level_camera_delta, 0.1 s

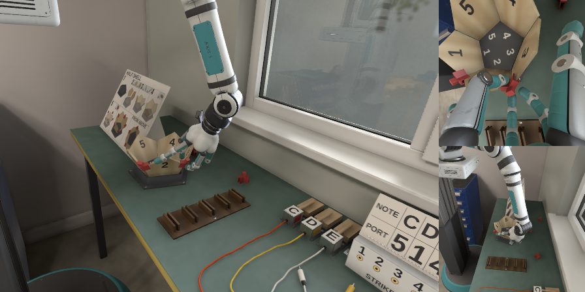R -76 395 775, -44 86 25, 71 51 -49, 27, tips 0 -22 147, 110 -35 132, 12 18 146, -12 17 147, -109 -35 133. Base. Camera 486, 3 40 92, 100 -7 0

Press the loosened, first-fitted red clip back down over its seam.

R500500500500500500501t500500501i504499496m500500500r500500500l496499497 B500500500
